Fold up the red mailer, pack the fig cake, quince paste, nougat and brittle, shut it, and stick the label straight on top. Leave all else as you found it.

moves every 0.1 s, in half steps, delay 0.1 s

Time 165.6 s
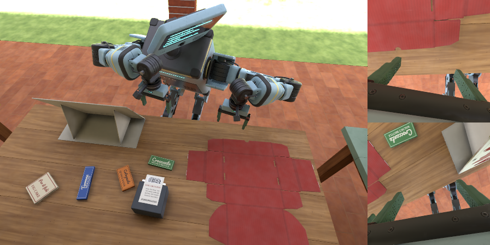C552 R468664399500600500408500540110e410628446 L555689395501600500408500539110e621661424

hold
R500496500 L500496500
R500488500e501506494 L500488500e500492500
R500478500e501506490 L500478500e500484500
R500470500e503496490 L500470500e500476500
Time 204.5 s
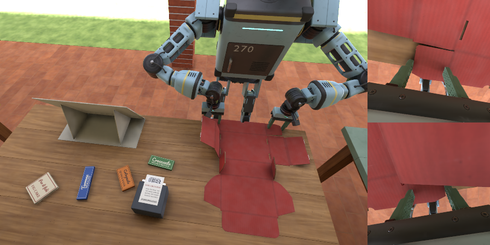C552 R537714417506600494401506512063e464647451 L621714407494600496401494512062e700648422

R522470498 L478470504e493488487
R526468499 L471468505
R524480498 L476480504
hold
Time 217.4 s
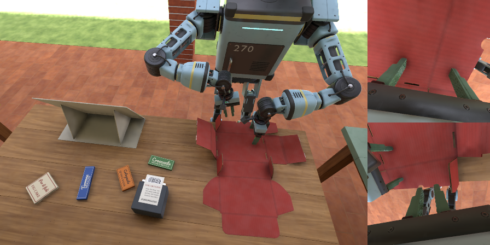C552 R556694413527596492404527506022e468632438 L590717396500600500509500600090e664644403

hold
hold
hold
R500502498
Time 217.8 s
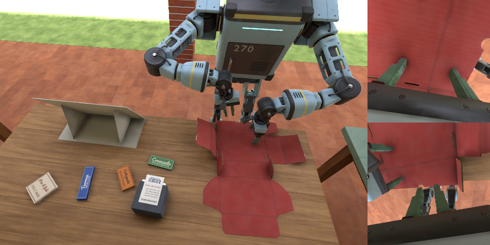C552 R557694413527596492404527506022e468632438 L590717396500600500509500600090e664644403

hold
hold
R502504500497486506500 L500506500
R504506502495470510500 L498494496
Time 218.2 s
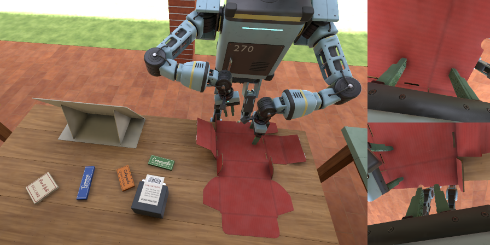C552 R557695413526596493403526501022e469632437 L590717396501600500509500600090e664644403

R504506502493466511500 L496480476
R506506505491466511500 L493470451
R506506505491466511500 L490480435500498500500
R504506504493466511500 L489494425
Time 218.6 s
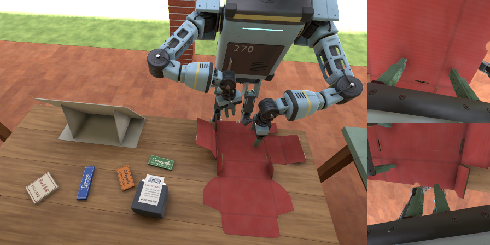C552 R558696414520598493404518478022e472632434 L589713389500600500508500600090e663642402

R504508504493466511500e520486480 L490500419
R506506505491466511540 L490504421
R506506505493466511540 L491514433
R506506505493466513540 L493526445
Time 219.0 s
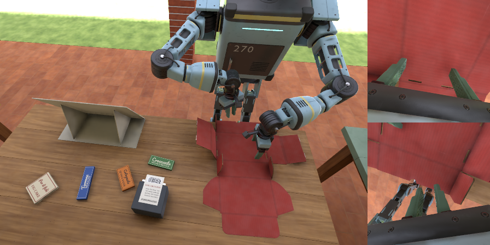C552 R559697415513599491414506449038e477629429 L586713370501600500508499600090e654641400

R504506504491466511532 L497530470
R505506507493466511500 L499524492
R506506505493466511500 L500518500
R506506503491466511500 L500518502
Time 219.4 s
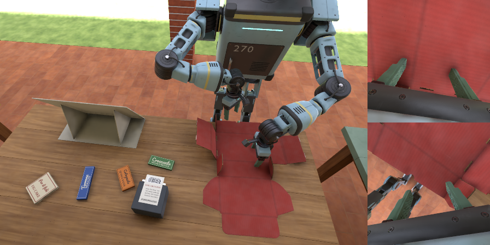C552 R560698416506599487430495429070e481627426 L586717366500600500508500600089e651642401

R504508502493466511500 L500520502
R504508502493468511500
R504514500491470511500e523492486
R504518496489470511500
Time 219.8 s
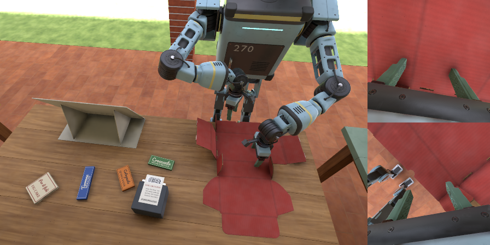C552 R561700417502598483448486415070e485626424 L586717366501600500508500600089e651642401

R504520496489472511500
R506522499491474509500
R506522499491474509500
R506522499489474511500
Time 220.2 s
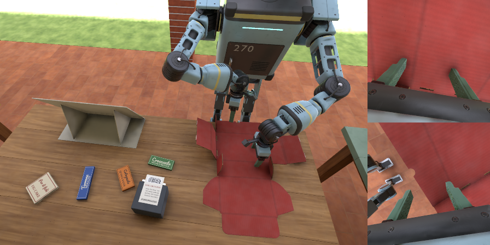C552 R562704417499597475469476408070e490626421 L586717366501600500508500600089e651642401

R506522499489472511500
R506526497489474509500
R503544494493482505500
R501558490498490504500e516526500
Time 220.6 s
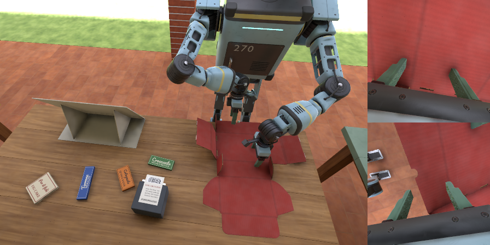C552 R564710417497594467490467406070e495628419 L586717366501600500508500600089e651642401

R498540478e510512499
R497510466e500496498
R497488472e494484497
R498476484
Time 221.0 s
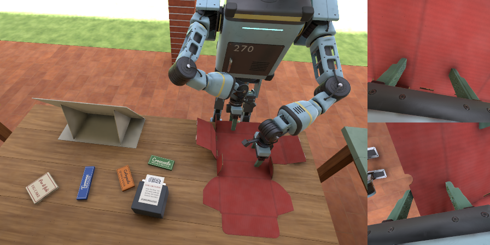C552 R564716412497594466493466406070e497631419 L586717366501600500508500600089e651642401

R500468484498500500500
R500464482498500500494
R498462476498500498500
R499462472496500496487
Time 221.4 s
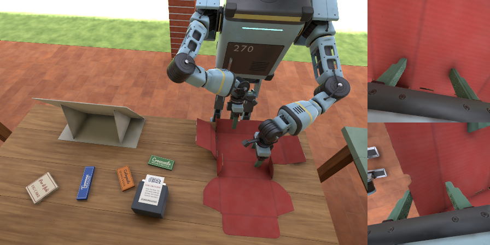C552 R563709410497594467493467406066e495625419 L586717366501600500507500600089e650642401

R501464472497498492500
R501470470499498490488
R501478468503498490500
R497486466509498491489
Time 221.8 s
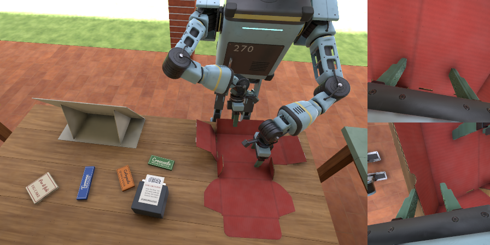C552 R563703406503594467493468406047e491621420 L586717365501600500507500600089e650642401

R497496468517498490500
R497504470523500490492
R497512474525500490500e492494503
R498518480523500488487
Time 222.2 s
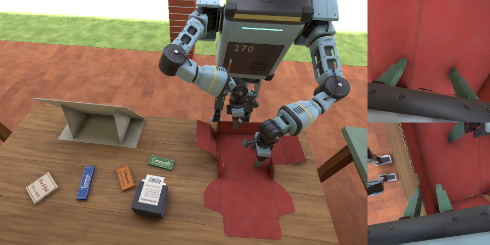C552 R563702400510598482493482402029e487619421 L586717365501600500507500600089e650642401

R498522496521500490500
R499522510517500494500
R499516508508500497500
hold
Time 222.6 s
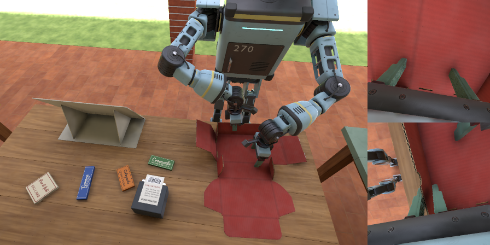C552 R563706401517599496493497400017e486621422 L586717365501600500507500600089e650642401

hold
R500502498500500500483
hold
hold
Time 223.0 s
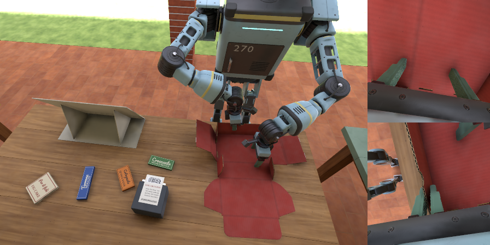C552 R563707401517598495493496400006e486621422 L586717365501600500508500600089e650642401

hold
hold
hold
L502504504e504494498
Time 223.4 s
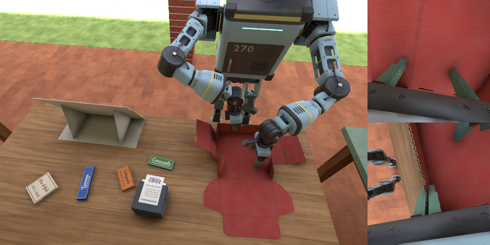C552 R563706400517598494493495400003e486621422 L586717366501600500508500600089e651642401

L506488505
L520462498
L539444490
L551460491
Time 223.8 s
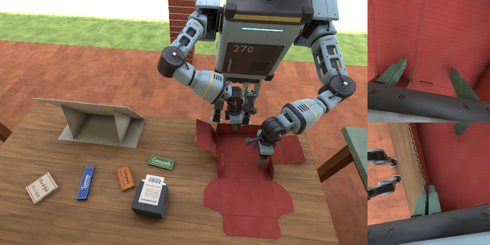C552 R563706400517598495493496400003e486621422 L589711365501600500508500600090e654640400

L555482495
L555492495
L551494495
L532498499
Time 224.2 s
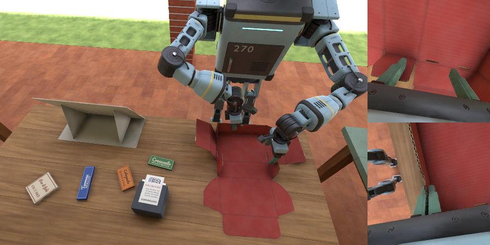C552 R563706400517598495493496400003e486621422 L601707364500600500508500600090e665636400

L510498501
L500474502
L498448504e509468493
L505438511
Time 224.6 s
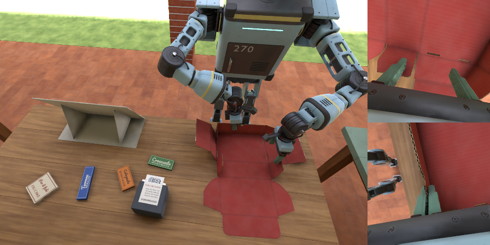C552 R563706400517598495493496400003e486621422 L603702364500600500508500600090e669635401

L514446525500500500460
L520464558502500504460
L525484589501500506460
L528496603501500506460
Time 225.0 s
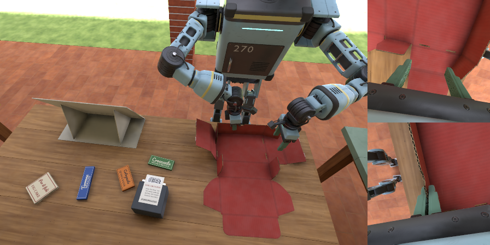C552 R563706400517598495493496400003e486621422 L607692373498600500508500600063e677629401

L528498605501500508460e563502530
L532500602501500508460
L532508598503500506500
L526536577503500506500
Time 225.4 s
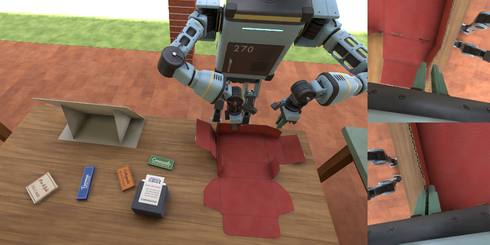C552 R563706401517598495493496400003e486621422 L614692399492600500508501600000e694630410

L520564546
L513576509502500502500
L508570477
L505542450
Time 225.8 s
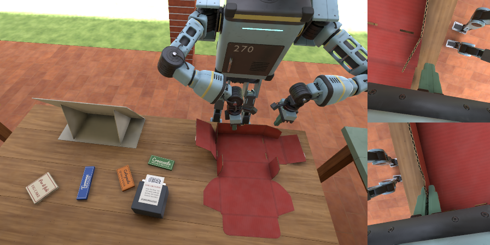C552 R563706401517598495493496400003e486621422 L618706402490599501508500600000e697637415

L499514434e483494486
L481500430e468492477
L462500436e453500471
L446502452e443506468
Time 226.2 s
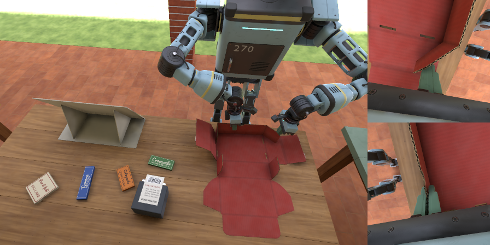C552 R563706401517598495493496400003e486621422 L615708389490599501508500600000e693637412

L435502469
L429502489
L429502509
L439504528
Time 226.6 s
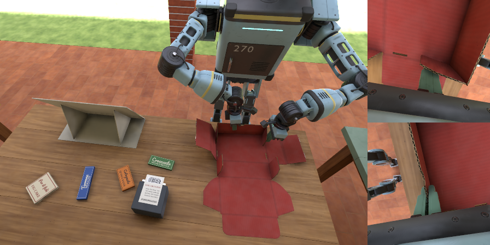C552 R563706401517598495493496400003e486621422 L601709384490599501508500600000e680639406

L452504537
L466504541
L478504540
L489502525
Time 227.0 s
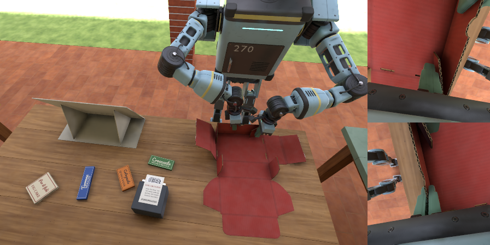C552 R563706401517598495493496400003e486621422 L591709392490599501508500600000e672642404

hold
hold
R500504498502502500500 L498496496
L501468470
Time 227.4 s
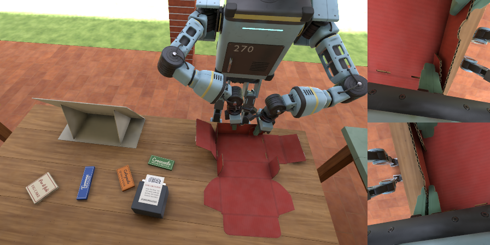C552 R563706401517598495493496400003e486621422 L590709394490600501507500600000e671642404

L506436440e502456484
L514416439e510444485
L521412454
L515446475
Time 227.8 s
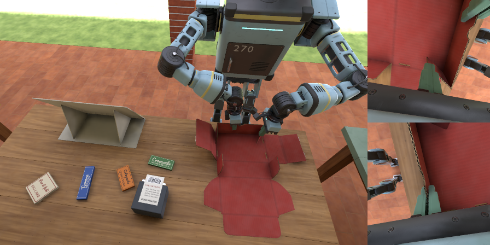C552 R563706401517598496493497400003e486621422 L593692382490599501508500600000e673632401

hold
L500500500
hold
hold
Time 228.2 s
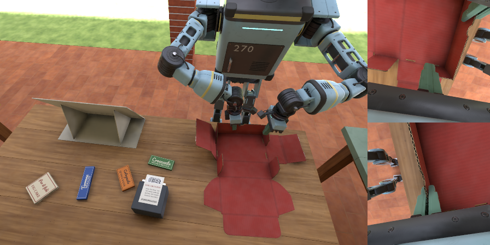C552 R563706401517598495493497400003e486621422 L593690381490599501508500600000e673631401

hold
hold
R500508502 L511502455500500496540
R500512502 L519502409499498492540
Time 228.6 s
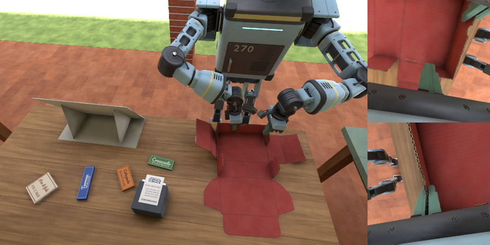C552 R563706401517598495493496400003e486621422 L594690378491600501508500600005e672631401

R500516504 L523502392499498490540
R500518504 L523506394499500490540
L522518402499498492540
R500520504 L519536415499498492540
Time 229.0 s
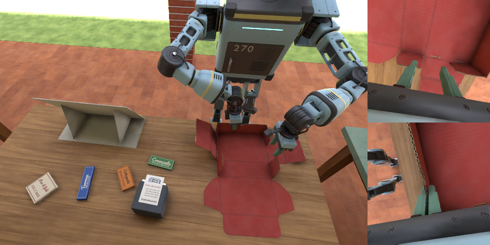C552 R563706401517598494493496400003e486621422 L599692355498600501506499600062e663629398

L511568449498500496540e460520498
L504588484498500498533
L502562516
L500518536
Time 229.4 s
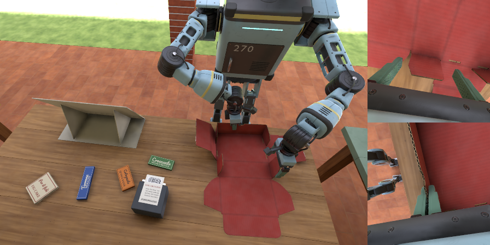C552 R563706401517598494493496400003e486621422 L601706350501600501506499600110e657634398

L502492538
L502486538
L502482538
L502474540506500501500
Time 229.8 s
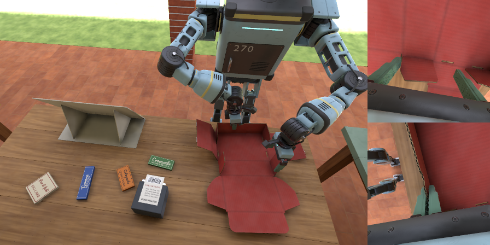C552 R563706402517598495494496400003e486621422 L601704359501600500506500600110e665634400

L502466536506500501500
L502468538506500499500
L504474543506500499500e518484500
L502480542506500501500
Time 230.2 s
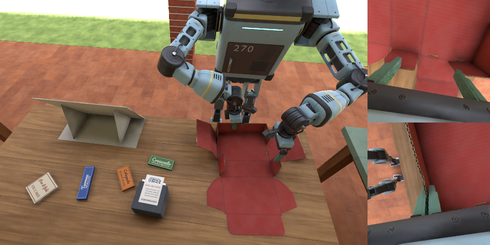C552 R563706402517598495494496400003e486621422 L602697367501600503506497600110e669632400

L502492538502500500500
L503504534
L501510528498500500500
L502512518496500500486
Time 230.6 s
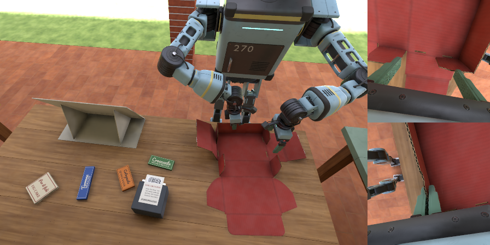C552 R563706402517598495494496400003e486621422 L602696376501600503506497600110e673631401

L501512510496500500500
L500512502496500502482
L500510498
L500508496500500500487
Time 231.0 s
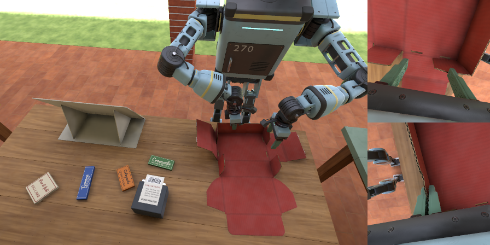C552 R563706401517598496494497400003e486621422 L602698378500600500506500600082e674633402

hold
L501510494498500500495
L503510494
L503512492498500500495
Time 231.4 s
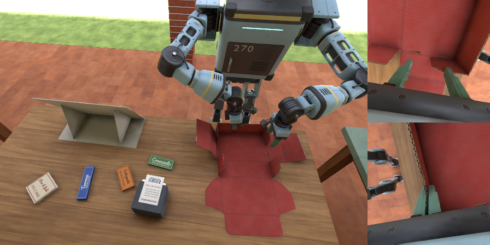C552 R563706401517598496494497400003e486621422 L602698379500600501506499600067e674633402

L503516494
L503518494
L502522496
L502526496
hold
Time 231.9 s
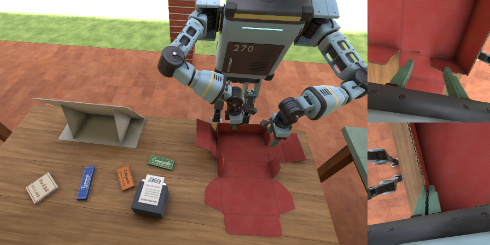C552 R563707401517598497493498400003e486621422 L602699379500600502506498600062e674633402

hold
L502512496
L505498492494498499540
L517482476494498499540
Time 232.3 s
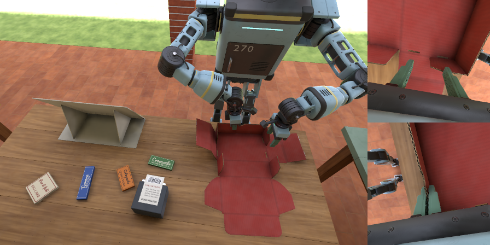C552 R563707401517598497493498400003e486621422 L602699379500600503506497600062e674633402

L526474458494500499540
L528486442496500500528
L525512432e496492498
L515536433500498500500
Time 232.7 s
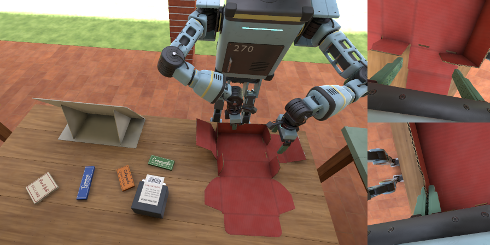C552 R563707401517598495493496400003e486621422 L608695369500600500506500600110e676631401

L504546444
L485534470
L469516491
L462506500
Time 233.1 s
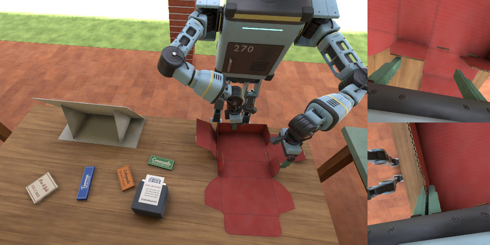C552 R563707401517598495493496400003e486621422 L607703360501600500505500600110e669633400

L468504501
L480502500
L494502495
L508506483
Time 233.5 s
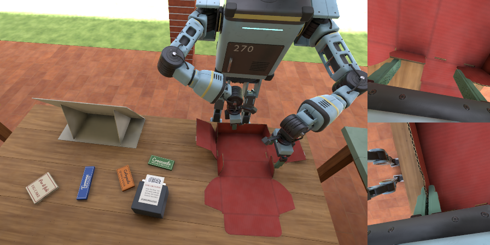C552 R563707401517598495493496400003e486621422 L601703360501600500505500600110e665634400

L511510469
L505516454
L495518447
L495512465
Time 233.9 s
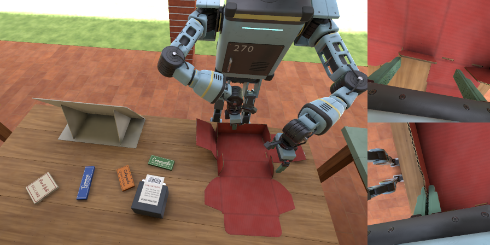C552 R563707401517598495493496400003e486621422 L602705353501600500505500600110e659635399

hold
hold
hold
hold
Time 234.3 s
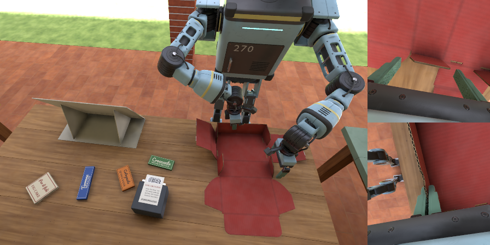C552 R563707401517598495493496400003e486621422 L602706350501600500505500600110e658635399

hold
L498504498
L498506496
hold
L500502498
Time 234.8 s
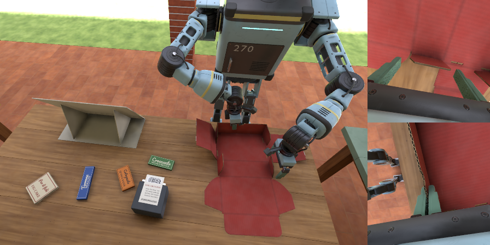C552 R563707401517598495493496400003e486621422 L602706350501600500505500600110e658635399

hold
hold
L488504503
L475506508
L481504510
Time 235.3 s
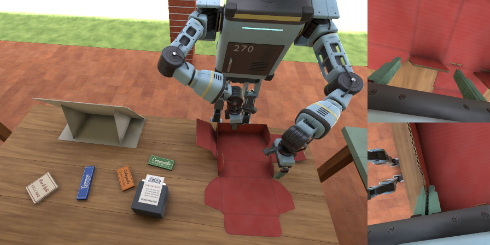C552 R563707401517598495493496400003e486621422 L600707350500600500505500600110e657635399

L493502509
L500502516e514494499
L502500524
L503492528
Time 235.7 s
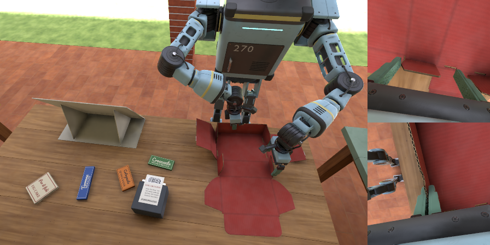C552 R563707401517598495493496400003e486621422 L598706354501600499505501600110e658635399

L505488535
L504482539504502500500
L504476541508502501500
L503472547510500499500
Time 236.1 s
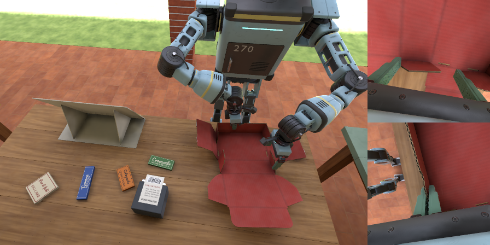C552 R563707402517598496495497400003e486621422 L599702360500600499505501600110e663634399

L505474553510500499500
L505478553510500499500
L505484551
L506496545
